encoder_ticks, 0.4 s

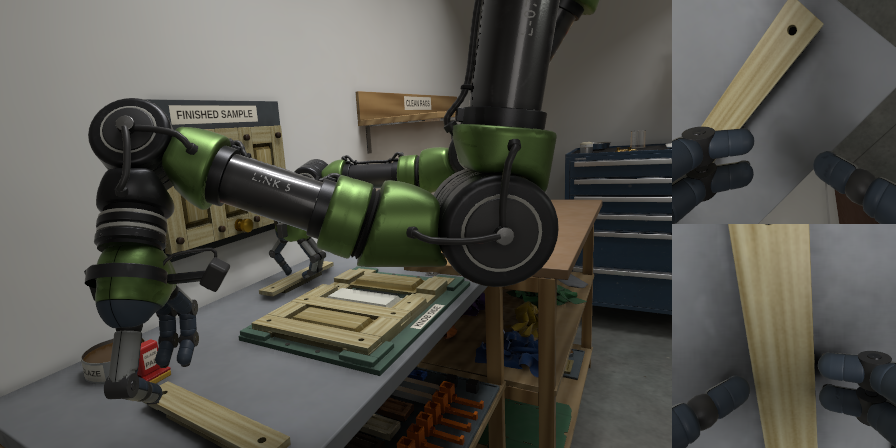R joints -13 23 68 -10 -53 -163, 658 -100 8, -2 0 -100, -100 0 2, 42, tips 0 -30 129, 12 29 130, -12 29 131. L joints 30 2 112 -32 -110 -102, 395 436 91, 9 -15 -98, -50 85 -17, 37, tips 0 27 130, 12 -27 131, -12 -26 130. Torso joints 716. Base. Camera 3 678 320, 56 -81 -19, -83 -55 -9
1897,2307,2821,1931,1447,188,42,0,-30,129,12,29,130,-12,29,131,2388,2067,3317,1683,794,891,37,0,27,130,12,-27,131,-12,-26,130,716,0,0,2048

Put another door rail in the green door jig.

1897,2307,2818,1931,1450,188,33,0,-22,129,12,21,130,-12,21,131,2388,2067,3317,1683,794,891,37,0,27,129,12,-27,131,-12,-26,131,716,0,0,2048
